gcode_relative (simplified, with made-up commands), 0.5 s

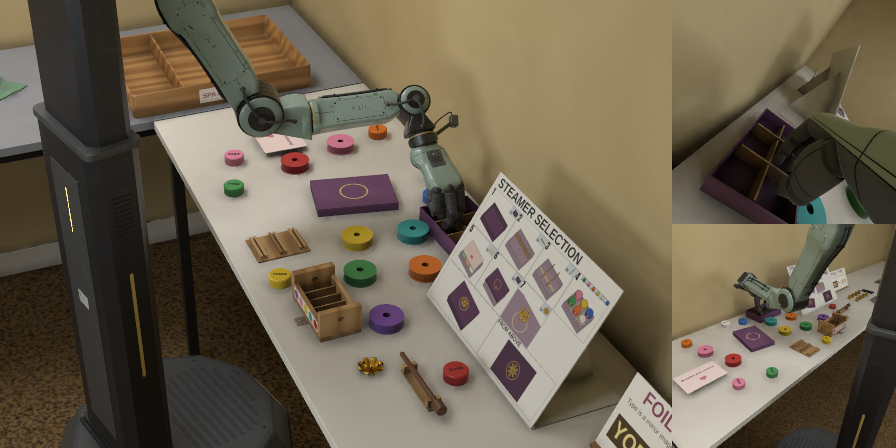R 536 -360 41, -2 -10 -100, -24 -97 10, 16, tips 20 39 148, 31 73 150, 9 74 150, -13 48 80. Base. Camera -875 -1869 1390, 49 67 -55, 80 -59 0

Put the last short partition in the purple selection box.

G91 G1 X9.8 Y-33.7 Z30.1 A5.0 B-1.2 C0.8 S15.7
